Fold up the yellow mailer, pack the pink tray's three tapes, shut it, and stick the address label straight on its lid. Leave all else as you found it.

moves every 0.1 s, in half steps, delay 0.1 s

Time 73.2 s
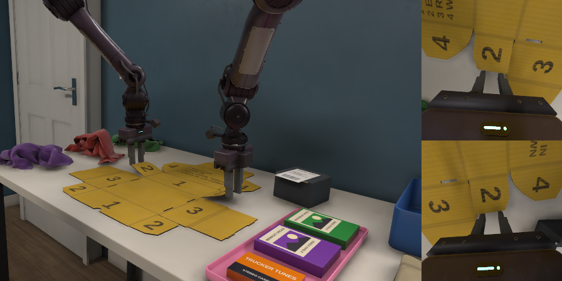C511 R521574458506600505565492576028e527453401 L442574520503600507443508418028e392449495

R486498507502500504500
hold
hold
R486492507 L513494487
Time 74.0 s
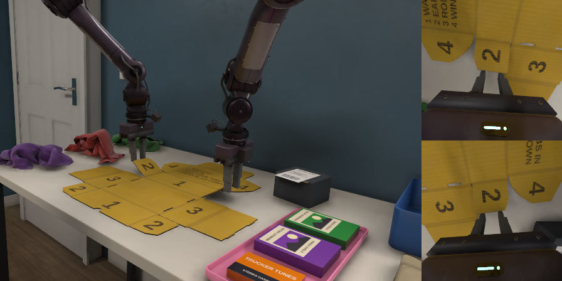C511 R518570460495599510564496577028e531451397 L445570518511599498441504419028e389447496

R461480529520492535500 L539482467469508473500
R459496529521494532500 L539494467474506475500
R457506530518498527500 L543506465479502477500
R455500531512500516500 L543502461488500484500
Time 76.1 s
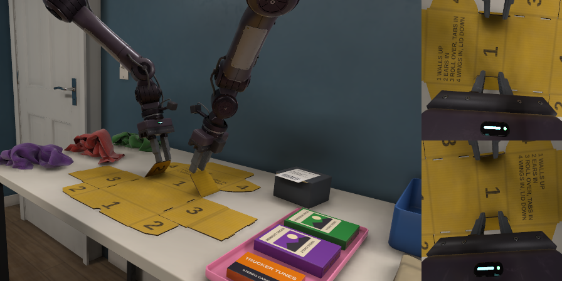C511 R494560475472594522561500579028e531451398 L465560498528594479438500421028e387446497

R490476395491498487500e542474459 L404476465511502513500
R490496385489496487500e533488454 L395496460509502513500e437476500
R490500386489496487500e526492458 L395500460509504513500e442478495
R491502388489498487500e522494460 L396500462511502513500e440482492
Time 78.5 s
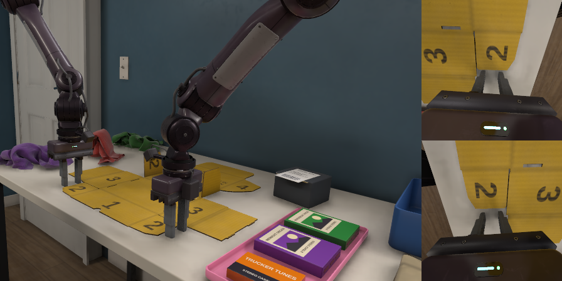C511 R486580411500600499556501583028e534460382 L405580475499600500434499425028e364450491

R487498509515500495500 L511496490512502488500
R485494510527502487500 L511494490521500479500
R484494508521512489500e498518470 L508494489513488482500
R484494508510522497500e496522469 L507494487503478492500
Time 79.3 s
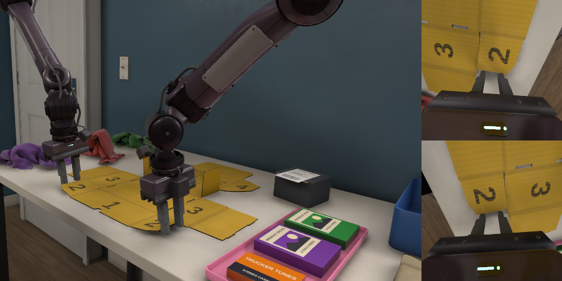C511 R486578411510599508565488575028e534463375 L405578474505599511443512419028e359448490

R482476513500500509500 L519478484
L516492488495500498500
L513498489
hold
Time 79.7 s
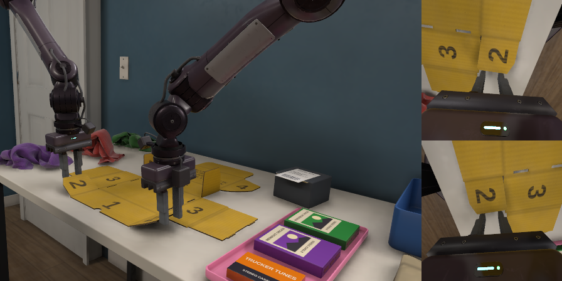C511 R485574412506600504564493576028e535462375 L406574473502600507442507419028e359446490

hold
R487492509 L514494488
R486486512505502506500 L516488488496498493500
R480480514509500518500 L522480482486502485500
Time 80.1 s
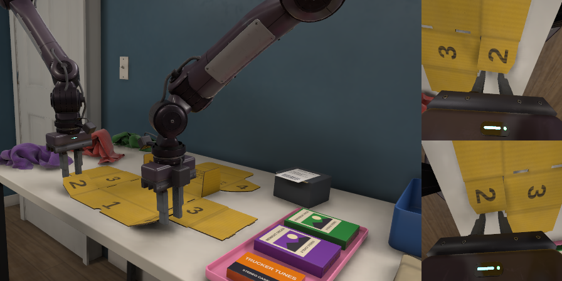C511 R484573412506600505564493576028e536461375 L406573473502600507442507419028e358445490

R474476520515496530500 L528476479475504477500
R466474526520494537500 L536474473469506473500
R460478531520494537500 L540480469469506473500
R461494533521496532500e505496484 L540494469475504472500
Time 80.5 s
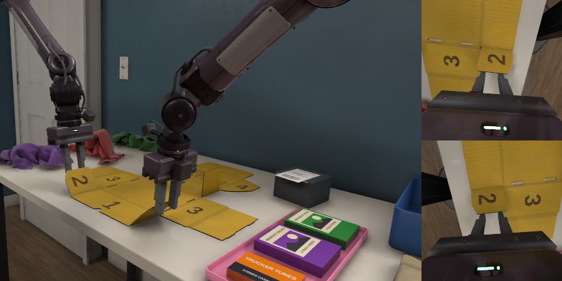C511 R480569415488598513563498578028e540457369 L411569470515598491440502420028e353442490

R457506535520498526500 L543508465480502474500
R456502533512500516500 L544502463488500486500e521516505
R454492534 L545492464496500496500e527512509
R454500534 L546500462e535522507
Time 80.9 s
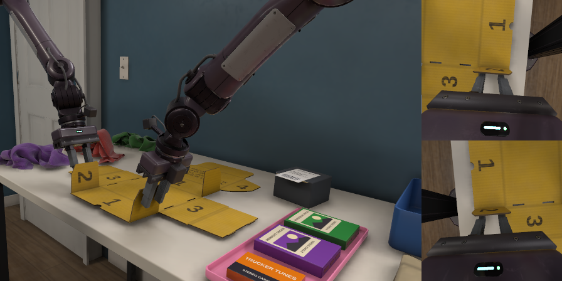C511 R470568424469592524562500579028e539459370 L421568462531592476438500421028e356444490

R453516532 L546516462e543532505
R461530529 L539530467
R470534524 L530536474
R480532514 L520534481
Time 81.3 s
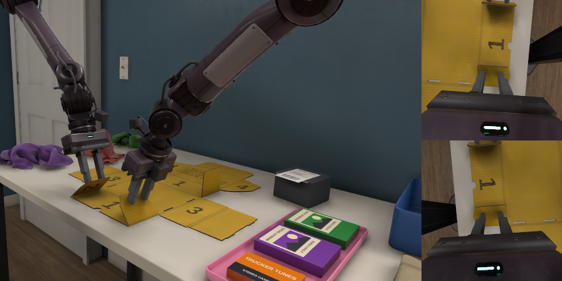C511 R461572430469592524562500579028e533464376 L430572455530592476438500421028e363450490

R487526506 L513524487
R494514501 L505512493
R497504499 L501504497
hold
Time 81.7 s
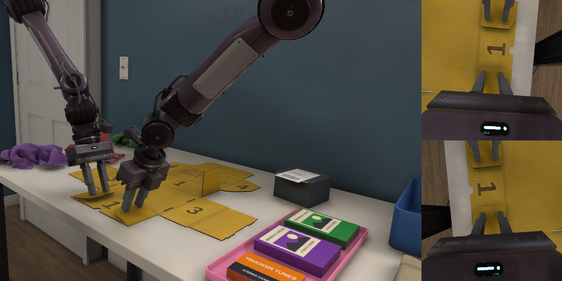C511 R458577433469592524562500579028e529468379 L433577453531592476438500421028e367455490

hold
R501456497500500500540 L500456500500500500540
R504412496499500498500e538458495 L497412504503500501500
R529402490496498493500 L485402523505500506500
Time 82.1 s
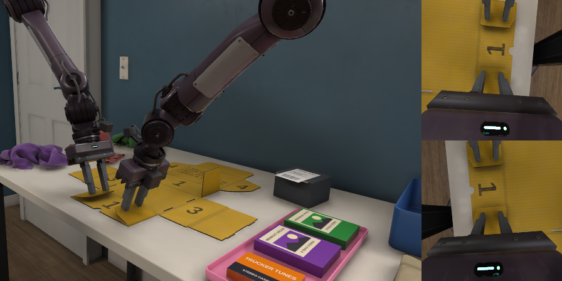C511 R458571433469592524562500579028e533464378 L433571453531592476438500421028e363449491

R556418483492498488500 L471420546508502512500
R583450479489498487500 L460450571511502513500e470446506
R601480474489498487500 L452480588511502513500
R610496470489498487500 L448494597509502513500
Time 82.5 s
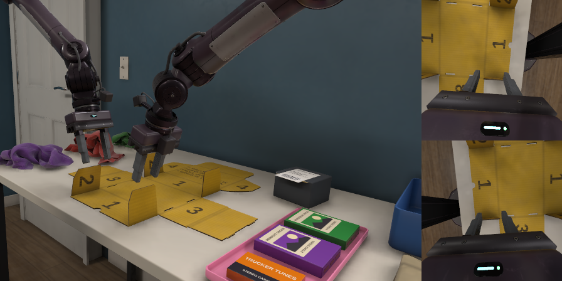C511 R472557430477596518561500580058e541453374 L426557465523596482438501422067e355438492

R610498470491498487500e526458471 L446498598511502513500
R608500471491498487500 L447500596511502513500
R608500471491498487500 L446500594511502513500
R607500469489498487500 L447500596511502513500
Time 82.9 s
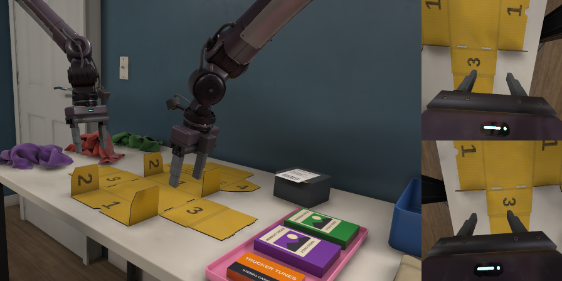C511 R493556425485598512559499580068e545447368 L416556484515598488436500423068e352435491

R608502471489498487500 L449502595511502513500
R605512472490498485500e507480492 L451510594511502513500e519496511
R597526474491498487500e504488503 L452524588511502513500
R572556480493498490500 L465554564510500511500
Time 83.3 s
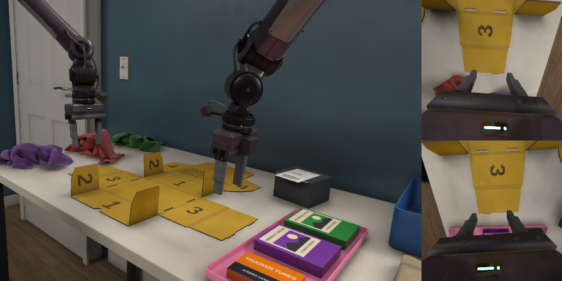C511 R519558418496600503558500581068e548441363 L403558508505600496435500424068e354433492

R543584488495500494500 L478582536506500508500
R517588494498500496500 L491588513
R503576496 L496578502
R498550496 L498550496
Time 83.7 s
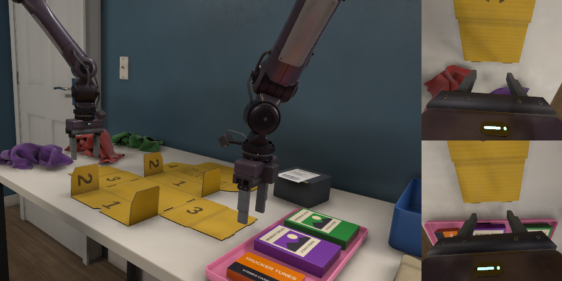C511 R528573416499600500558500582068e545448368 L399573516500600500435500424068e362442494

R498526496 L500524496
R499508498
hold
hold
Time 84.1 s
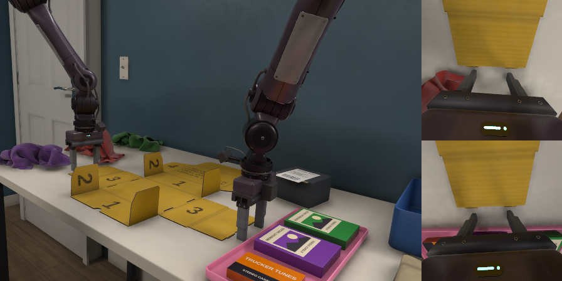C511 R528580416500600500558500582068e542452370 L399580516500600500435500424068e366447493

R487502506498500501500 L510500493
R479500512 L518498487498500501500
R477500516 L520498486
R483500511 L514498488
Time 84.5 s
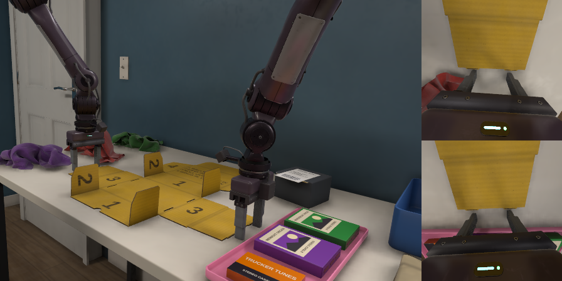C511 R526580417500600499558500581068e542453372 L401580515499600500435499424068e367447493

R485496510510498497500 L514496488507502492500
R485494510517498494500 L514492488513502485500
R482494509515508495500e504498489 L511492486509492487500
R482492509509516500500 L511492486503484492500
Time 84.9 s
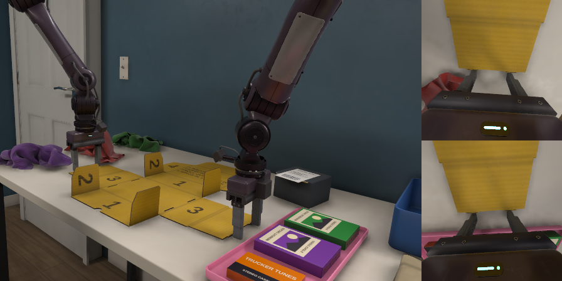C511 R526580417505600503559495581068e542453369 L401580515502600506436506423068e364446493

R483484511503512505500 L511484490498490496500
R483474515 L519474488495496498500e504484507
R479464517501500506500 L523466484493500499500
R476462519499500507500 L526464480493500499500
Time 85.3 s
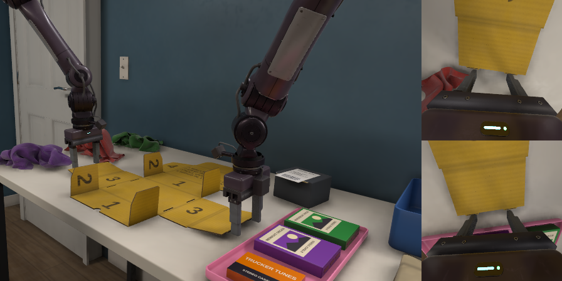C511 R525576417506600504564493576068e544450368 L401576514502600507442507419068e361442493

R479474517 L522476482
R482490513
hold
hold
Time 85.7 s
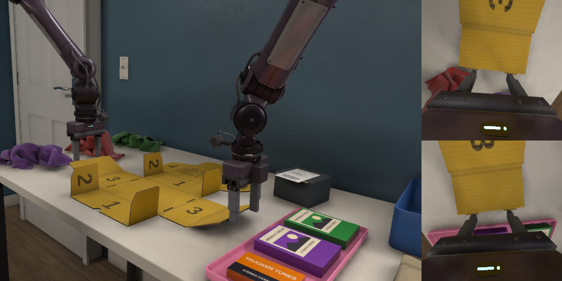C511 R524572418505600502563496577068e544449369 L402572513501600505441505420068e361441493

R478466518503502505500 L524466481495500498500
R467432528502500508500 L536432473493502499500
R453418537499498507500 L547420465495502498500
R444422541498498505500e501476538 L554424455496502500500
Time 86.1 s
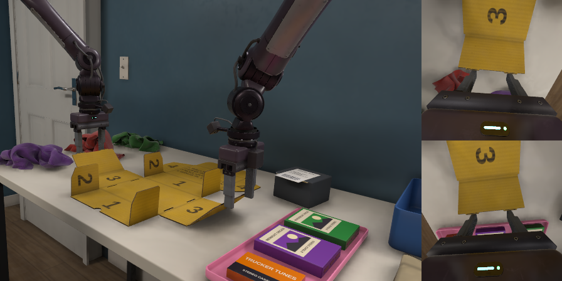C511 R520563422502600501562498578068e545446369 L407562510500600502439502421068e359438494

R434430551499498503500e494482555 L564432448
R428442554e485494563 L572442442
R423452556e477502567 L575452440
R425462555e470506571 L573462441
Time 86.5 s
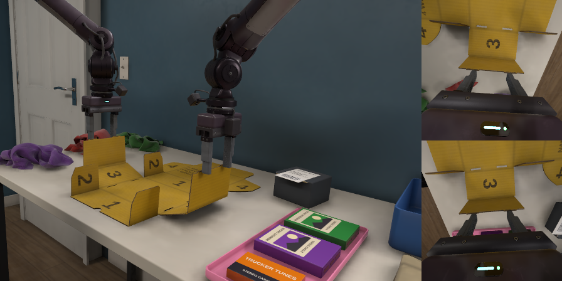C511 R504548434500600500561500579068e543443382 L423548498500600501439501421068e362434496

R430474553e467506568 L570476443
R440484545e467508559 L560486450
R463492525e478506536 L536492469
R487498504 L512496488
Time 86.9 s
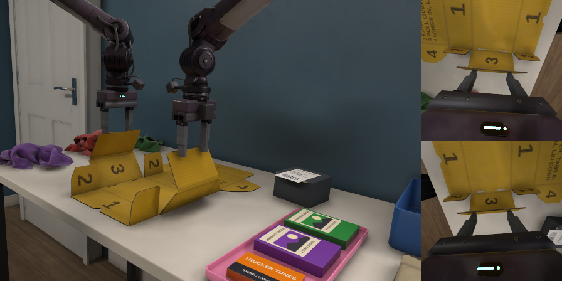C511 R492544444500600500561500579068e538444393 L435544488500600501438500421068e371436498

hold
hold
R501500497
L501500497
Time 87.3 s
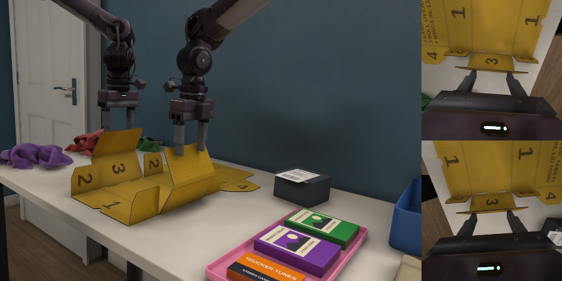C511 R491544444500600500561500579068e537445394 L435544488500600500439500421068e372436498

R504502498
L501500497
L499500498
hold
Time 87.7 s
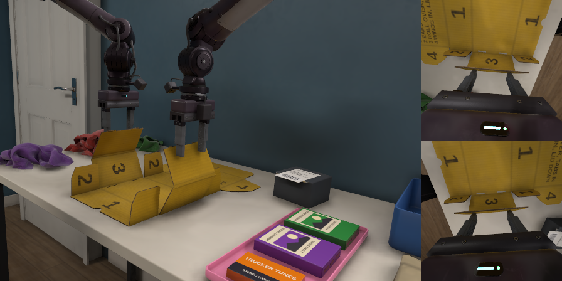C511 R492545444500600500561500579068e537445394 L435544488500600500438500421068e372436498

L499500498500500500500
R497496499501500502532 L500496496500500500466
R477476516 L491478478501492497500
R451454536504500503500 L480458459502480495500
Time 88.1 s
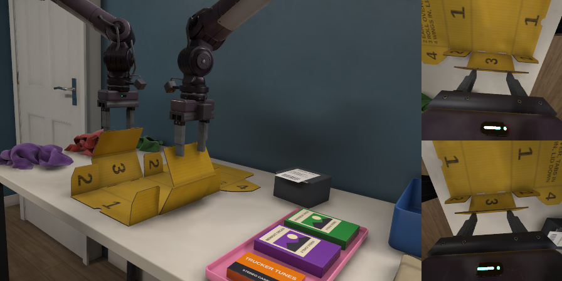C511 R491544444500600500562500579068e537445394 L435544487500600500439500421068e372436498

R427464550505500506500 L471464450501464488500
R414490556507500510500 L468482444501450484500e442492482
R419526553507500510500 L469494442501444484500
R434556546509500509500 L471498443503442483500
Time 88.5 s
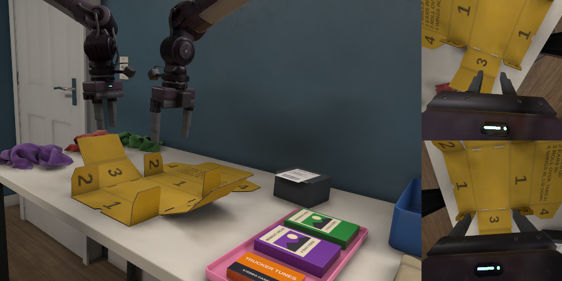C511 R473541457493600505561500579100e527447405 L428538475510599504471506404034e358434494

R461582529510500511500e463540512 L474504444502442481500
R484598512510500511500e475542495 L475510445502442481500
R496606502509500509500e478548487 L475522450503442483500
R499606498509500509500e472550485 L478534455503444483500
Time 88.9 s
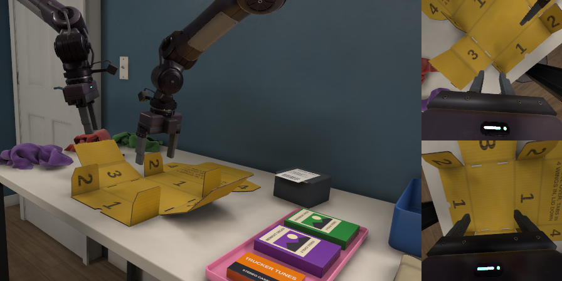C511 R467561462486599510561500579100e520457405 L422540464520597512516509402034e347435488

R501598497e466546490 L481546467502444481500
R503584496e462538499 L485554479502442481500
R503556496e470526502 L489560487502442481500
R504528498e482512500 L495562494503444483500
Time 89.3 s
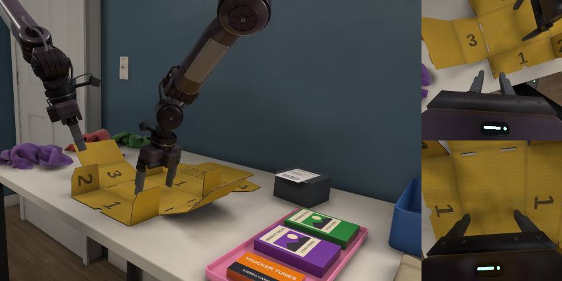C511 R467579462484598513561500579100e513465404 L418552459525594524558505419034e347444485

R503516496 L501566497504452485500
R503518496 L504572498503464487500
L503566501503480492500
L501552502500492496500e527532496
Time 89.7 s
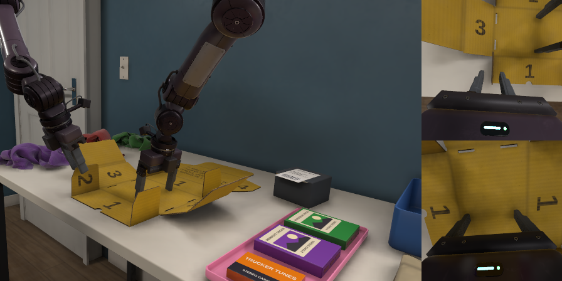C511 R467579462483598513561500579100e512465405 L418566458525591532578501437034e354454484

L501530502
hold
hold
L501498497
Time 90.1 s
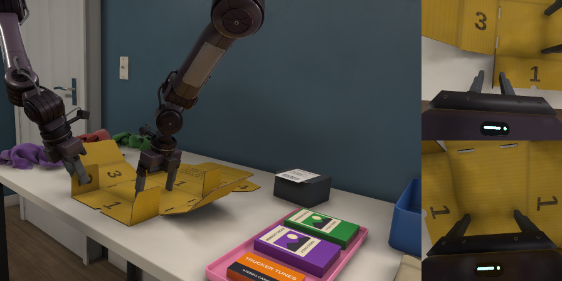C511 R467579462484598513561500579100e512465405 L418571459525591532579500439034e357459483

L502498499501500502495
hold
hold
L500500500500500500495
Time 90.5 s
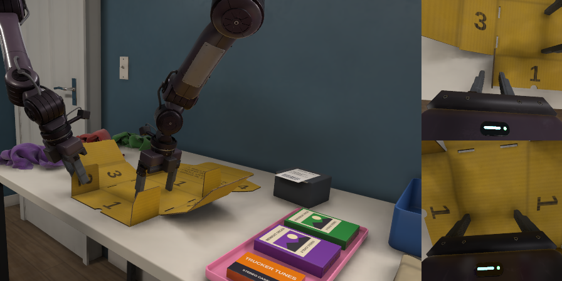C511 R467579462484598513561500579100e512465405 L418571459525591532579500439029e358459483

L500500500500500500495
L499498498500500500495
L499498498500500500495
L500500500500500500495
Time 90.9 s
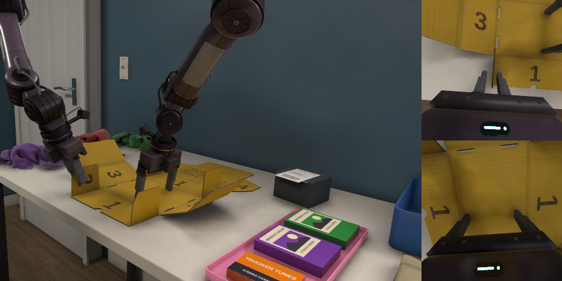C511 R467579462484598513561500579100e512465405 L418571458525591532579500439019e357459483

L500500500500500500495
L502498499500500500495
R503518496 L502498499500500500496
L500500500500500500497
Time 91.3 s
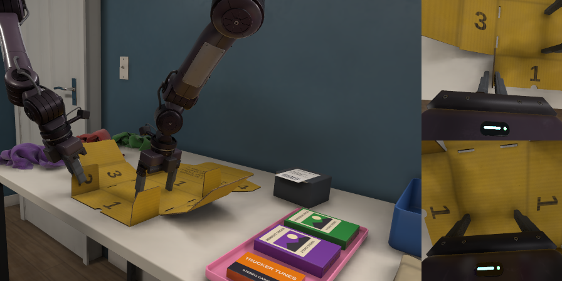C511 R467579462484598513561500579100e512465405 L418571459525591532579500439010e357459483

L500500500500500500497
hold
L498500501500500500497
hold
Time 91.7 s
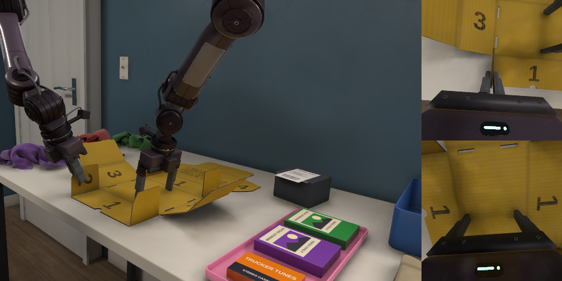C511 R467579463484598513561500579100e512465405 L419571458526591532579499439003e357459483

hold
L502492508493500508500
L507482514486500516500
R504518494500500500500 L515478521482500518505
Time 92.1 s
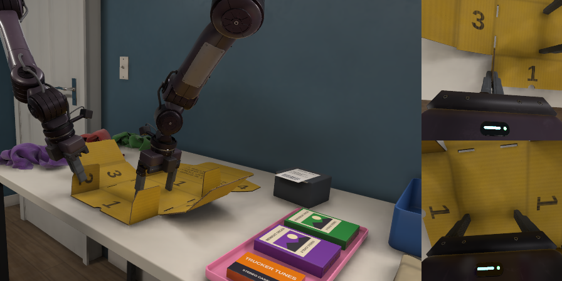C511 R467579463484598513562500579100e512466405 L419570459520595525579500438002e355456484

L521470525483500515500
L526468530482498513500
R504520489 L532472533482498513500
L538478537480498514500
